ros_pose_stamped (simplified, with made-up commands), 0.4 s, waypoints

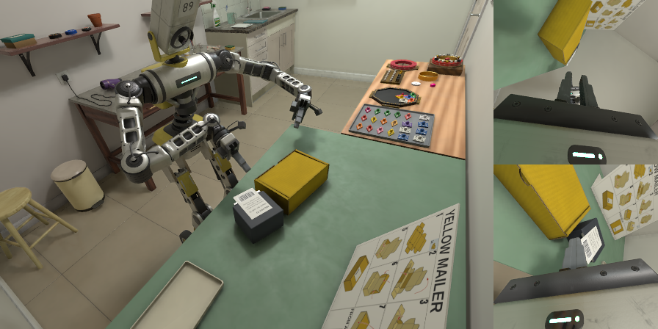R 482 -83 115, 84 -5 -54, 50 -29 81, 0. L 468 235 138, 44 -88 -18, 34 -3 94, 16. Base. Camera 995 -536 672, -59 52 -62, 72 69 -10
right_pose: {position: {x: 0.4822, y: -0.0831, z: 0.1154}, orientation: {x: 0.712, y: 0.512, z: 0.372, w: 0.303}}
right_gripper: {position: 0.0000}
left_pose: {position: {x: 0.4676, y: 0.2348, z: 0.1375}, orientation: {x: 0.716, y: 0.282, z: 0.053, w: 0.637}}
left_gripper: {position: 0.0159}
base: {forward: 0.0000, left: 0.0000, turn_left: 0.000}

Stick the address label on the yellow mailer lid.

right_pose: {position: {x: 0.4724, y: -0.1346, z: 0.1394}, orientation: {x: 0.642, y: 0.509, z: 0.356, w: 0.449}}
right_gripper: {position: 0.0001}
base: {forward: 0.0001, left: 0.0000, turn_left: 0.000}
